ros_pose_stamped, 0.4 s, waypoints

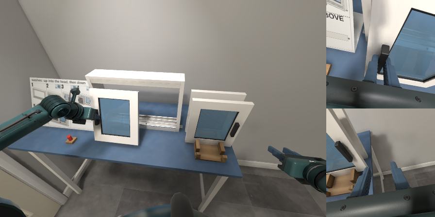R 424 -380 178, 88 -2 -48, -2 -100 0, 40. L 525 394 171, 63 -1 -78, -1 -100 0, 13. Base. Head 7 38. Camera 116 11 575, 78 9 -61, 12 -99 0
right_pose: {position: {x: 0.4237, y: -0.3796, z: 0.1780}, orientation: {x: 0.859, y: -0.007, z: 0.512, w: 0.005}}
right_gripper: {position: 0.0400}
left_pose: {position: {x: 0.5247, y: 0.3940, z: 0.1710}, orientation: {x: 0.942, y: -0.004, z: 0.334, w: 0.003}}
left_gripper: {position: 0.0127}
base: {forward: 0.0000, left: 0.0000, turn_left: 0.000}
head: {pan: 0.119, tilt: 0.660}

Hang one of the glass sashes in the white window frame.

right_pose: {position: {x: 0.4233, y: -0.3798, z: 0.1781}, orientation: {x: 0.859, y: -0.007, z: 0.512, w: 0.005}}
left_pose: {position: {x: 0.6280, y: 0.3923, z: 0.1818}, orientation: {x: 0.944, y: 0.003, z: 0.329, w: 0.021}}
left_gripper: {position: 0.0003}
base: {forward: 0.0000, left: 0.0001, turn_left: 0.000}
